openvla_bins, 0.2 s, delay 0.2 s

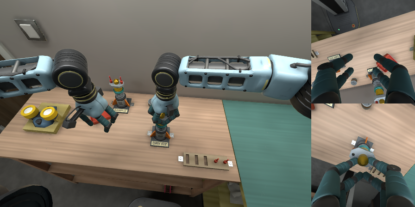R 30 53 534, 0 61 79, 95 -25 19, 19, tips 18 -18 131, 19 17 131, -19 6 127, -19 -7 127. L -182 61 489, 0 61 79, -93 -30 23, 46, tips 19 31 131, 19 -31 131, -19 -31 131, -19 31 131. Base. Camera 1481, 0 -61 -79

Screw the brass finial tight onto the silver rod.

128 128 128 128 130 130 9 128 128 128 128 128 128 128 128 128 128 128 128 128 128 128 128 128 128 104 128 128 128 128 128 128 128 128 128 128 128 128 128 128 128
